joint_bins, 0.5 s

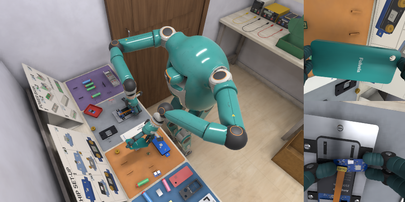R joints 91 42 -79 107 83 -82 -20, 414 -51 17, 0 0 -100, -24 97 0, 35, tips 0 -32 129, 12 19 132, -12 21 131. L joints 86 77 -72 128 -125 69 83, 516 217 129, 61 -4 -79, 79 8 61, 120, tips 0 70 145, 12 -66 147, -12 -68 147. Torso joints 465. Base. Camera 691 628 1008, -33 -54 -78, -85 53 0

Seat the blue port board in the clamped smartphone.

128 128 128 128 128 128 128 39 128 127 128 128 124 128 128 124 128 128 128 128 128 128 128 128 211 128 128 128 128 128 128 128 128 128 128 128 128 128
